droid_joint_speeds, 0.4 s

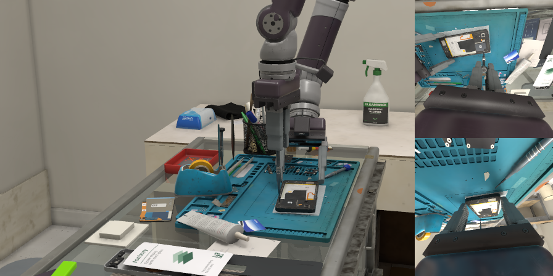R joints -20 43 58 60 76 37 -148, 402 75 29, -8 60 -80, -99 -15 -1, 74. L joints 2 25 33 100 0 23 -14, 417 204 136, 0 0 -100, 21 98 0, 14. Torso joints 925. Base. Camera 121 1414 486, 33 -91 -26, -94 -33 -3

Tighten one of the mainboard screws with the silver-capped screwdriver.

[0.00, 0.00, 0.00, 0.00, 0.00, 0.00, 0.00, 0.28, 0.01, 0.00, 0.00, 0.00, 0.01, 0.00, 2.08, 1.00, 0.000, 0.000, 0.000, 0.000]
